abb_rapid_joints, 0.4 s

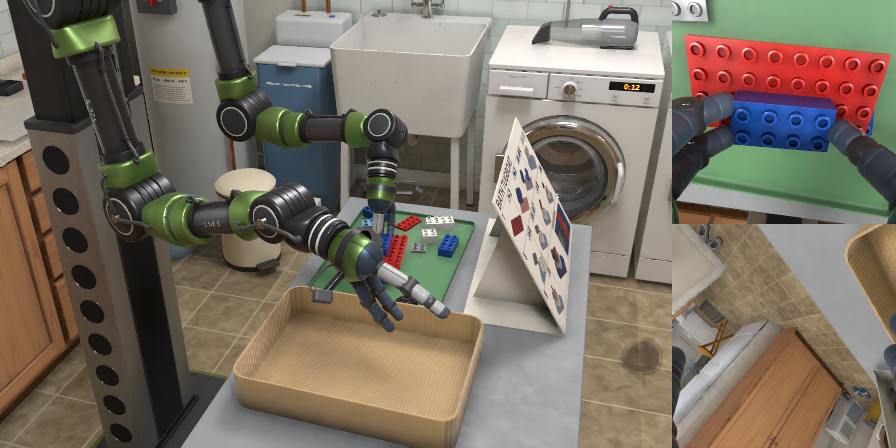R joints 18 6 105 -4 -29 -153, 675 -382 1059, 72 1 -69, -59 53 -60, 126, tips 0 -75 146, 12 74 147, -12 74 147. L joints -7 2 96 38 -88 105, 487 108 869, 1 2 -100, 11 -99 -1, 57, tips 0 36 144, 12 -38 146, -12 -38 146. Torso joints 711. Base. Camera 871 -1201 1676, -30 82 -49, 94 33 -3
T_ROB_R: MoveAbsJ [17.9,6.0,105.0,-3.5,-29.1,-153.3], vmax, fine, tool0;
T_ROB_R: g_MoveTo 126.1;
T_ROB_R: Set_thumb [0.0,-74.9,145.6];
T_ROB_R: Set_index [11.5,73.7,146.7];
T_ROB_R: Set_middle [-11.5,73.7,146.7];
T_ROB_L: MoveAbsJ [-6.5,2.4,96.0,38.0,-88.1,104.8], vmax, fine, tool0;
T_ROB_L: g_MoveTo 57.3;
T_ROB_L: Set_thumb [0.0,36.1,144.4];
T_ROB_L: Set_index [11.5,-38.3,146.3];
T_ROB_L: Set_middle [-11.5,-38.3,146.2];
Set_torso [711.4];
Set_base [0.0,0.0,0.0];

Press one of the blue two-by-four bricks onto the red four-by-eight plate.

T_ROB_R: MoveAbsJ [17.8,6.2,104.5,-3.7,-29.0,-153.1], vmax, fine, tool0;
T_ROB_R: Set_thumb [0.0,-74.8,145.6];
T_ROB_R: Set_index [11.5,73.6,146.8];
T_ROB_R: Set_middle [-11.5,73.6,146.8];
T_ROB_L: MoveAbsJ [-2.3,-7.2,100.0,38.2,-84.0,100.9], vmax, fine, tool0;
T_ROB_L: g_MoveTo 42.3;
T_ROB_L: Set_thumb [0.0,9.0,136.7];
T_ROB_L: Set_index [11.5,-15.2,142.1];
T_ROB_L: Set_middle [-11.5,-15.1,142.0];
Set_base [0.1,0.1,0.0];
